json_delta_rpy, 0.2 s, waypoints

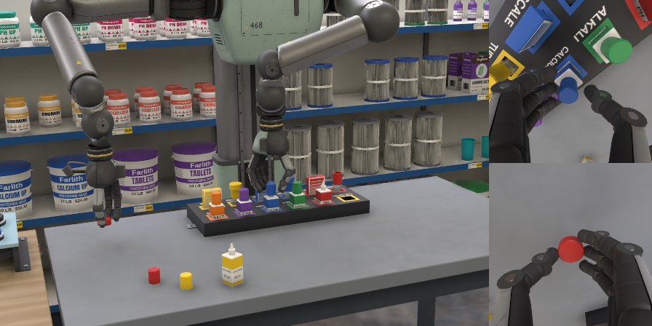R 270 -520 61, 1 0 -100, -92 39 -1, 30, tips 0 -24 145, 23 18 146, 0 24 147, -23 18 146. L 306 -94 100, 0 0 -100, 74 67 0, 35, tips 0 27 145, 23 -25 147, 0 -26 147, -23 -25 146. Base. Camera 1908 -711 608, -92 31 -25, 33 94 -3

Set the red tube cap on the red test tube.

{"right": {"position": {"x": -0.6, "y": 0.2, "z": -0.7}, "rotation": {"roll": -0.1, "pitch": 0.1, "yaw": 0.0}, "grip": 0.11, "thumb": {"thumb_x": 0.0, "thumb_y": 3.3, "thumb_z": -0.9}, "index": {"index_x": 0.0, "index_y": 0.5, "index_z": 0.0}, "middle": {"middle_x": 0.0, "middle_y": -4.0, "middle_z": -1.0}, "ring": {"ring_x": 0.0, "ring_y": 1.0, "ring_z": 0.0}}, "left": {"position": {"x": -0.3, "y": -0.9, "z": -0.4}, "rotation": {"roll": 0.1, "pitch": 0.1, "yaw": 29.1}, "thumb": {"thumb_x": 0.0, "thumb_y": 0.8, "thumb_z": 0.0}, "index": {"index_x": 0.0, "index_y": 0.2, "index_z": -0.3}, "middle": {"middle_x": 0.0, "middle_y": 0.1, "middle_z": 0.1}, "ring": {"ring_x": 0.0, "ring_y": 0.2, "ring_z": 0.0}}, "base": {"forward": 0.2, "left": -0.6, "turn_left": 0.0}}
